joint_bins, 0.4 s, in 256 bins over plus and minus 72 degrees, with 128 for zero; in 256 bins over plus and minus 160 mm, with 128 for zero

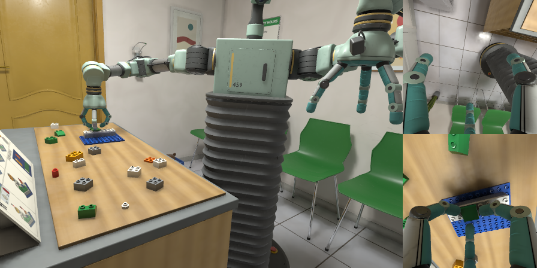R joints 99 122 -107 106 -130 101 42, 133 -645 54, -3 -2 -100, -5 100 -2, 37, tips 0 -27 133, 23 13 133, -23 13 133. L joints 104 44 -87 102 -121 124 -74, 481 226 250, 0 0 -100, 0 -100 0, 142, tips 0 82 147, 71 -41 147, -71 -41 147. Torso joints 340. Base. Camera 1025 23 298, -95 -20 -23, -22 97 6

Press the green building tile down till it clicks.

129 129 129 128 129 128 127 19 128 133 126 124 126 125 132 126 125 128 128 128 128 128 128 128 255 128 128 128 128 128 128 128 128 128 128 128 128 128
